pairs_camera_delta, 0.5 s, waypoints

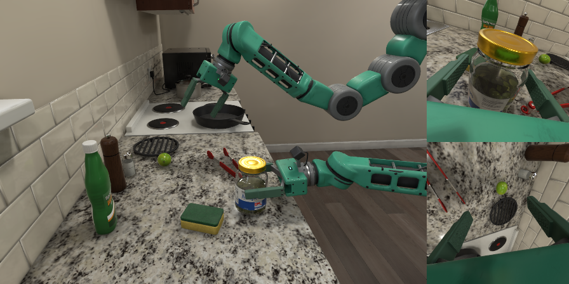R -44 -109 880, -49 80 35, -80 -24 -55, 104. L 88 104 717, -99 13 4, -1 -40 92, 104. Base. Camera 459, -2 -92 -40

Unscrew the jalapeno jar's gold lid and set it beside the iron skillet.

R: position x=+0 y=+0 z=+0 rotation rx=-0.1 ry=+0.1 rz=+0.1 | L: position x=-2 y=+1 z=+1 rotation rx=+0.0 ry=+0.1 rz=-0.1 grip=-38 | base forward=+0 left=+0 turn_left=+0.0
